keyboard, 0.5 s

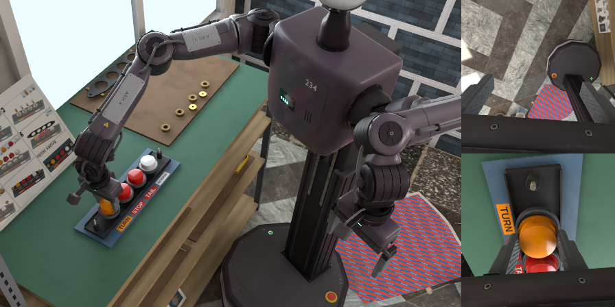R -289 1172 872, 6 99 12, -88 0 47, 46. L 284 839 531, 0 100 0, -61 0 79, 110. Base. Camera 1247, 4 74 68, 100 -5 0

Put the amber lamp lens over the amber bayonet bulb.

R> a2 f6 s3 k3 j1 x6 L> s1
